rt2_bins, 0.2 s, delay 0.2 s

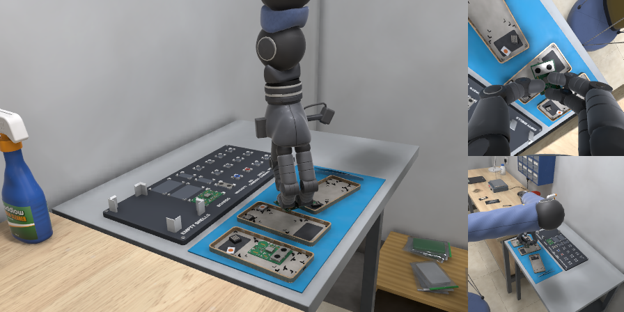R 628 -34 61, -7 -1 -100, -81 59 5, 1, tips 0 -13 159, 15 12 161, -15 9 159. Base. Camera 231 508 407, 65 -67 -36, -73 -69 -4

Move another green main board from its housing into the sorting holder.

0 148 130 128 128 127 72 255 128 128 128 128 128 128 128 128 128 128 128 128
